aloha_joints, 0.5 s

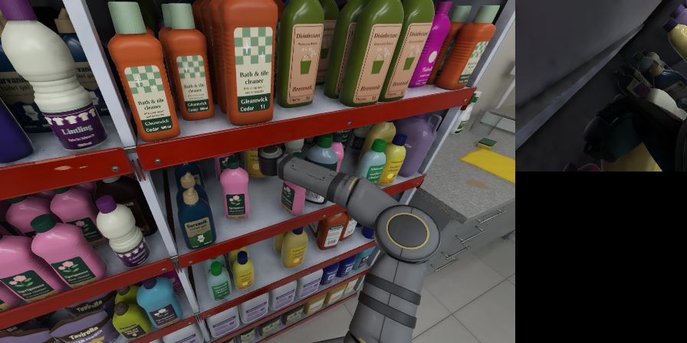R joints -129 -53 -92 92 32 -47 11, 692 38 1283, 87 49 7, 50 -86 -6, 28, tips 12 16 104, 21 55 105, 5 58 105. Torso joints 586. Base. Head -9 37. Camera 27 145 1573, 79 -13 -60, -16 -99 0
[-2.257, -0.930, -1.614, 1.614, 0.555, -0.824, 0.190, 0.35, 0.012, 0.016, 0.104, 0.021, 0.055, 0.105, 0.005, 0.058, 0.105, 0.586, 0.000, 0.000, 0.000, -0.158, 0.640]

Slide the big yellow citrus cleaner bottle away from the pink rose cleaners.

[-2.506, -0.981, -1.756, 1.319, 0.580, -0.972, 0.116, 0.17, 0.017, 0.047, 0.093, 0.018, 0.040, 0.100, 0.005, 0.041, 0.098, 0.586, 0.000, 0.000, 0.000, -0.158, 0.639]
